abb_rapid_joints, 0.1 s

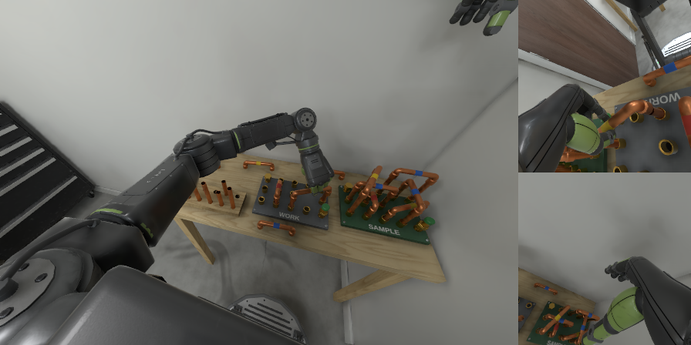R joints 129 26 -82 61 -94 99 -144, 552 -183 522, 0 0 -100, 100 -4 0, 96, tips 15 -12 123, 21 106 124, 4 106 125, -13 107 122, -28 104 102. L joints 76 12 -75 66 111 -87 -102, 477 -32 106, 13 -22 -97, 86 51 0, 4, tips 15 -32 124, 17 -58 126, 7 -45 63, -10 -43 56, -22 -42 51. Torso joints 458. Base. Camera 100 24 560, 64 22 -74, 32 -95 0
T_ROB_R: MoveAbsJ [128.6,26.0,-82.0,60.8,-94.1,99.2,-143.9], vmax, fine, tool0;
T_ROB_R: g_MoveTo 96.0;
T_ROB_R: Set_thumb [15.0,-12.0,123.1];
T_ROB_R: Set_index [21.1,105.6,124.2];
T_ROB_R: Set_middle [4.0,106.3,125.3];
T_ROB_R: Set_ring [-12.5,106.7,121.6];
T_ROB_R: Set_little [-28.2,104.4,102.2];
T_ROB_L: MoveAbsJ [75.9,12.2,-74.6,65.8,111.0,-87.4,-102.4], vmax, fine, tool0;
T_ROB_L: g_MoveTo 4.2;
T_ROB_L: Set_thumb [15.5,-32.2,124.0];
T_ROB_L: Set_index [16.6,-58.1,125.5];
T_ROB_L: Set_middle [6.5,-44.6,62.9];
T_ROB_L: Set_ring [-10.1,-43.4,55.6];
T_ROB_L: Set_little [-22.2,-42.1,50.9];
Set_torso [458.0];
Set_base [0.0,0.0,0.0];

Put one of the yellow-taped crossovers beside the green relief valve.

T_ROB_L: MoveAbsJ [75.9,12.2,-74.6,65.9,111.0,-87.4,-102.3], vmax, fine, tool0;
T_ROB_L: g_MoveTo 0.0;
T_ROB_L: Set_thumb [18.2,-46.2,119.9];
T_ROB_L: Set_index [18.4,-45.0,121.3];
T_ROB_L: Set_ring [-10.2,-43.7,55.3];
T_ROB_L: Set_little [-21.8,-42.1,51.1];
Set_base [0.1,0.0,0.0];
